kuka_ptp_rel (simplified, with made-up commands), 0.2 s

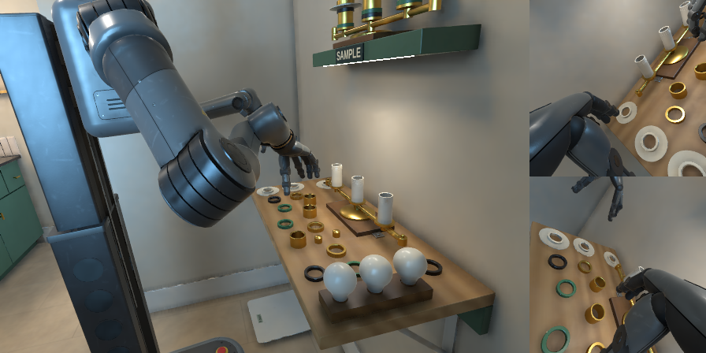R joints 14 51 -58 132 9 -60 37, 423 -58 132, 10 -4 -99, 77 63 6, 96, tips 17 -13 122, 29 106 123, 6 107 125, -18 107 121. L joints -6 48 -14 127 41 -63 8, 487 251 153, 1 -1 -100, -89 45 -1, 96, tips 17 13 122, 29 -106 123, 6 -107 125, -18 -107 121. Torso joints 777. Base. Camera 124 -769 421, 26 91 -33, 95 -31 -9

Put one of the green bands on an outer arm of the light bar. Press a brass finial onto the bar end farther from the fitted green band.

R: PTP_REL {A1 0.51, A2 -0.42, A3 -0.24, A4 0.04, A5 2.77, A6 -1.74, A7 3.77}
L: PTP_REL {A1 0.02, A2 0.03, A3 0.04, A4 0.08, A5 0.03, A6 -0.09, A7 0.04}
